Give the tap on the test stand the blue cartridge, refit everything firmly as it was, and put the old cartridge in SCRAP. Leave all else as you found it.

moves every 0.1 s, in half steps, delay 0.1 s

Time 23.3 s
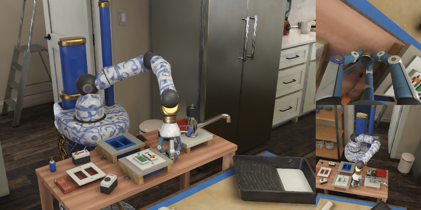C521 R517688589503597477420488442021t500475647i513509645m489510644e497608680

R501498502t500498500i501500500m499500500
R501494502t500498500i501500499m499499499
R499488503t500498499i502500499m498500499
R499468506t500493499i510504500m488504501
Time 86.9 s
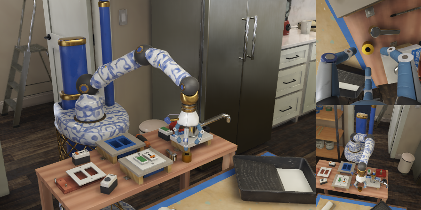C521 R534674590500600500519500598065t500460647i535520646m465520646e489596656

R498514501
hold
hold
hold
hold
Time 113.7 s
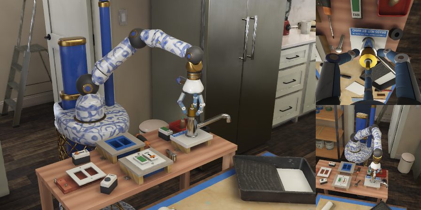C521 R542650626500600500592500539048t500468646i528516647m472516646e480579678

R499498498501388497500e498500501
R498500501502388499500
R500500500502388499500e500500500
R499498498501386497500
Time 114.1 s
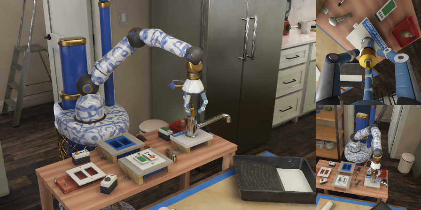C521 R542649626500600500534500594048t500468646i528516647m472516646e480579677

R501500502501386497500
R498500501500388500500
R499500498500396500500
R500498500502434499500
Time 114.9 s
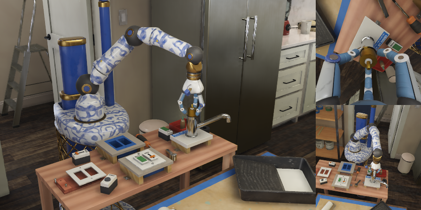C521 R542649626500600500437500577048t500468646i528516647m472516646e477576674

R500500500500516500500t500508500i492496500m507496500
R500500500498552501500t500511500i489494500m510494500
R499500498498590501500t500510500i495497500m509494500
R500500500498608501500t500505498i491495496m506496497
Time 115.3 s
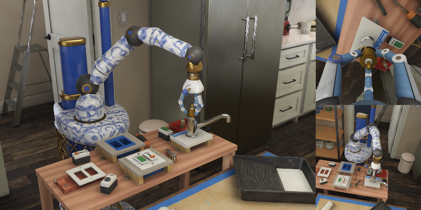C521 R542649626500600500459500591037t500474647i523513648m477513647e478578676

R498502501498612501500t500518491i475485485m522488487
R498502501498614501500t500529483i463478472m534481475
R500500500498614501500t500531481i462478469m536480472
R500498500501614502500i463478470
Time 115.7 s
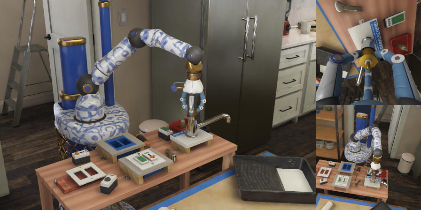C521 R542650626500600499539500592033t500475646i521513646m479512646e482582681

R500498500501614502500
R500496500498612501500i463478471
R500496500498612501500m535480474
R498496501498614501500t500525487i467482478m529483481
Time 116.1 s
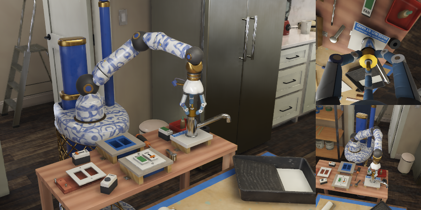C521 R542650626500600500594500534033t500475646i522512646m480513645e485586684

R498496501499614503500t500523488i469484480m526484483
R499496503499614503500t500526486i464483476m528480480
R498498501500500500500t500529484i459484472m528475477
Ri457489472m525470476
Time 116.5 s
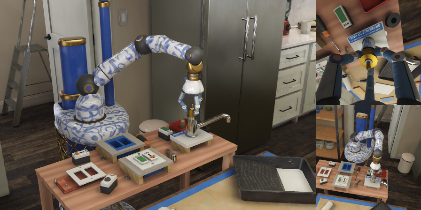C521 R541650625499600500592501461034t500476645i526505646m485520645e487589686

R499498498i458490473m525469476
Ri461487474m530471475
hold
Rt500527485i463487475m531473475
Rt500514494i481493491m516487491
R498496497t500499500i499500500m500500501
Ri500501500m499500500
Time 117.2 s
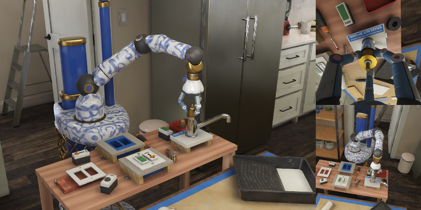C521 R542650626500600500599500483034t500475645i523509646m480517645e486588685

R498496497t500499500i500501500m499500500
R498494497t500499499i500501499m498500499
R501490497t500497500i501501499m497500500
R501480497t500490500i508507499m491502500
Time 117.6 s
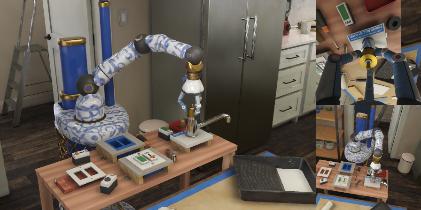C521 R541649626500600500599500483040t500472645i526510647m478518646e486588685

R499466498t500485501i514512500m486505501
R502452506t500486501i514512500m486505501
R510444515i508507501
R521454532500502500500i502502500m495501500
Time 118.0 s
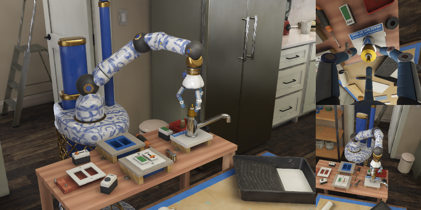C521 R542641626500600500599500483070t500457646i539522646m464522647e485586684

R533476548500504500500
R543510563500504500500t500499500
R548544571500506500500
R545574571502506499500
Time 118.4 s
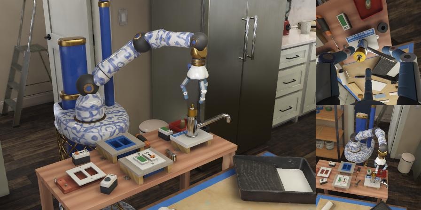C521 R551641639500600499598500479074t500455647i539522646m461523647e486589688

R541592564502506499500
R532598550
R525598539500504500500
R517588527
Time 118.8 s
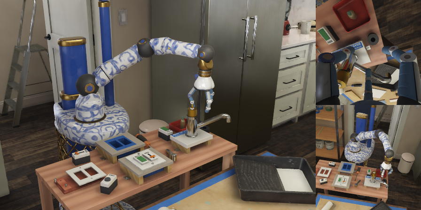C521 R558658650500600500597500477074t500455647i539522646m461523647e490598695

R510574515
R503554505
R498534501
R498516501
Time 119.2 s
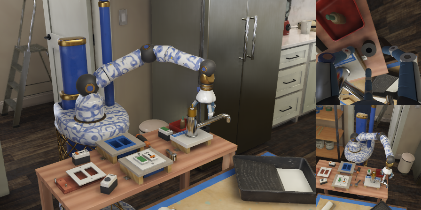C521 R560673653499600500597501476074t500455647i539522646m461523647e492603697

R500506500
hold
R499498498500502500500
hold
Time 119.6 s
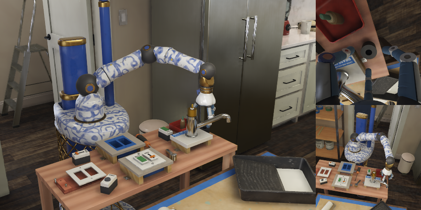C521 R560674653500600500597500476074t500455647i539522646m461523647e492604697

hold
R500500500
hold
hold
R499500498
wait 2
R498500501t500501500
R500506500t500505500i496498500m504497500
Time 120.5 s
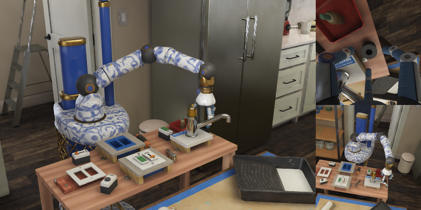C521 R559674653500600500597500475074t500455647i539522646m461523647e492604697

R502514499
R502528499t500505500i496498500m504497500
R500538500t500505500i496498500m504498500
R500540500499500498500t500505500i496498500m505498500
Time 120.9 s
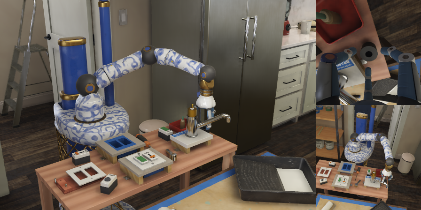C521 R560680653500600500597500475063t500461647i535520646m465520647e493606697

R499534498t500505500i496498500m505498500
R499524498t500505500i496498500m505498500
R500512500t500505500i496498500m504497500
R500504500t500505500i496498500m504497500
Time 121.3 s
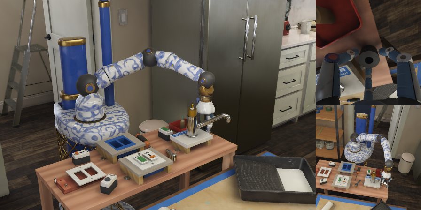C521 R560685652500600500597500475052t500467647i530518646m471517647e494608698

Rt500505500i496498500m504497500
R500500500t500505500i496498500m504497500
Rt500506498i493496498m507496498
Rt500518493i477486490m523487489
Rt500529484i464478477m536479476
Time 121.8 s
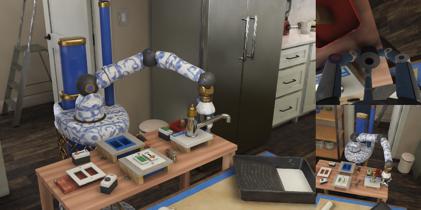C521 R560685652500600500597500475044t500472646i528517646m474515647e494608698

Rt500532482i460477473m539477472
hold
hold
R500490500t500530484
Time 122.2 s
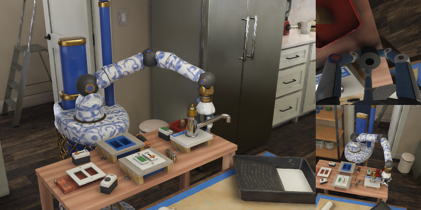C521 R560685652500600500597500475042t500474645i527516646m475515646e494608698

R500474500
R500446500
R498418497500502500500
R494392490500512500500
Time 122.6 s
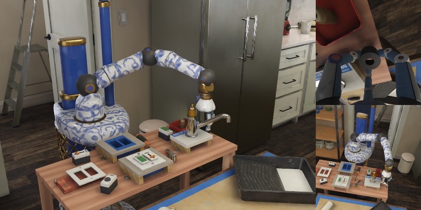C521 R560678652500600499597499475042t500474645i527516646m475515646e492604697

R487376480501526502500
R479372468501542502500
R472376456500554500500
R466382451500560500500
